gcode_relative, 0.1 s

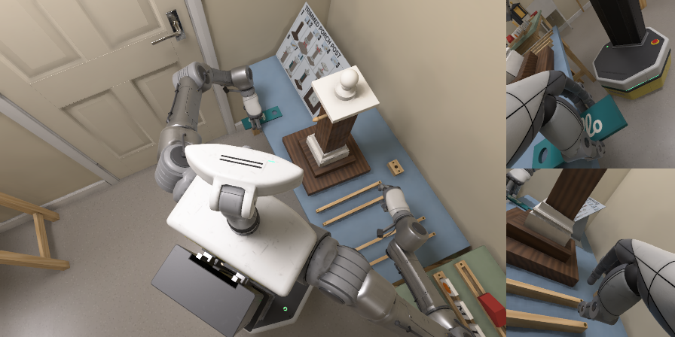R 464 -297 768, 31 21 -93, 76 54 37, 18, tips 15 27 134, 16 75 135, 7 47 80, -11 43 71. L 558 339 653, 0 0 -100, 58 81 0, 53, tips 13 -16 134, 26 -84 135, 7 -85 135, -11 -46 60. Base. Camera -39 -141 1997, 27 25 -93, 51 -86 -8

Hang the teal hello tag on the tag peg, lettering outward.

T1 G91 G1 X0.0 Y0.0 Z0.0 A0.0 B0.0 C0.0 S17.4
T2 G91 G1 X0.2 Y-0.8 Z11.8 A0.0 B0.0 C0.0 S38.4
